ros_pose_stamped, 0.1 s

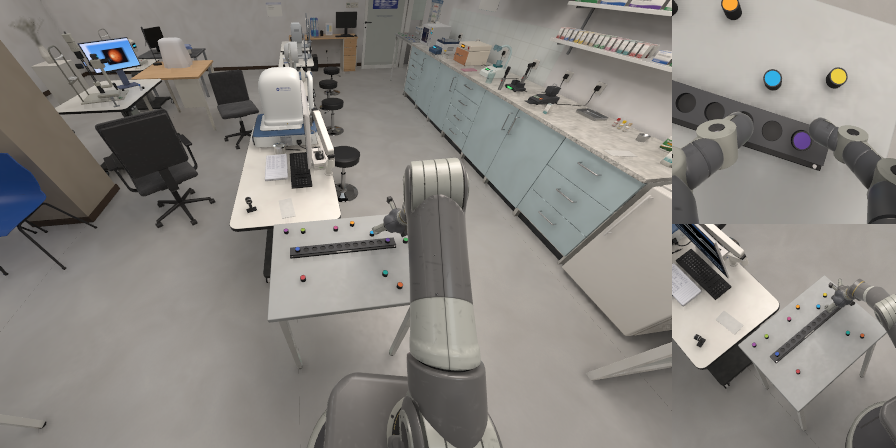R 777 4 108, 46 24 -85, 46 -89 0, 45, tips 0 -37 176, 30 124 157, 0 31 178, -30 124 157. Camera 21 163 898, 70 5 -72, 8 -100 0
pose: {position: {x: 0.7772, y: 0.0045, z: 0.1080}, orientation: {x: -0.935, y: -0.226, z: -0.264, w: 0.066}}
gripper: {position: 0.0449}
thumb: {thumb_x: 0.0000, thumb_y: -0.0375, thumb_z: 0.1758}
index: {index_x: 0.0303, index_y: 0.1244, index_z: 0.1570}
middle: {middle_x: 0.0000, middle_y: 0.0307, middle_z: 0.1778}
ring: {ring_x: -0.0303, ring_y: 0.1244, ring_z: 0.1570}

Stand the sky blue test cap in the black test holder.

pose: {position: {x: 0.8083, y: 0.0282, z: 0.0846}, orientation: {x: -0.946, y: -0.209, z: -0.244, w: 0.033}}
gripper: {position: 0.0373}
thumb: {thumb_x: 0.0000, thumb_y: -0.0325, thumb_z: 0.1748}
index: {index_x: 0.0303, index_y: 0.1234, index_z: 0.1580}
middle: {middle_x: 0.0000, middle_y: 0.0247, middle_z: 0.1758}
ring: {ring_x: -0.0303, ring_y: 0.1234, ring_z: 0.1580}
